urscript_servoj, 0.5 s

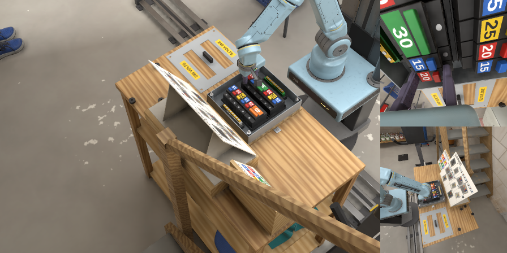R joints 16 16 6 121 -15 50 67, 453 -76 80, 1 1 -100, 100 0 1, 43. Torso joints 451. Base. Camera 1255 812 1613, -27 -47 -84, -81 59 -6
servoj([0.2861, 0.2820, 0.1046, 2.1079, -0.2559, 0.8726, 1.1738])
rq_move(103)
set_torso([0.451])
set_base([0.000, 0.000, 0.0000])

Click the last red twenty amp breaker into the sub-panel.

servoj([0.2875, 0.2780, 0.1042, 2.1063, -0.2571, 0.8793, 1.1695])
rq_move(67)
set_base([0.000, 0.000, 0.0002])
